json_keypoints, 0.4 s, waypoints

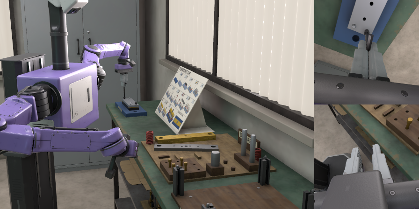R 380 -166 898, 0 87 -50, 100 0 0, 22. L 11 834 922, 0 0 -100, -71 -70 0, 5. Base. Camera 794 -1401 1404, -24 94 -25, 97 25 0
{"right": {"points": [380.1, -269.6, 957.9, 359.2, -165.7, 897.9, 401.0, -165.7, 897.9]}, "left": {"points": [11.2, 834.3, 1042.4, 2.3, 825.3, 922.4, 20.4, 843.1, 922.4]}, "base": [0.0, 0.0, 0.000]}

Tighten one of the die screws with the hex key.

{"right": {"points": [379.9, -268.7, 958.2, 359.0, -164.8, 898.2, 400.8, -164.7, 898.3]}, "left": {"points": [11.8, 834.3, 1050.4, 9.1, 824.5, 930.4, 13.7, 843.9, 930.4]}}
